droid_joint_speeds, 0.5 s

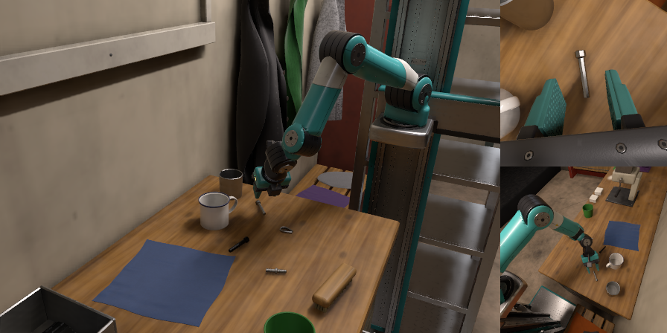R joints 24 60 98 39 30 -85, 553 -410 79, -43 -41 -81, -69 73 0, 44. Torso joints 826. Camera 1586 52 671, -81 -41 -42, -45 89 2

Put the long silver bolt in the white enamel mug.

[0.01, 0.19, -0.15, -0.01, -0.02, 0.04, 0.63, 0.000]
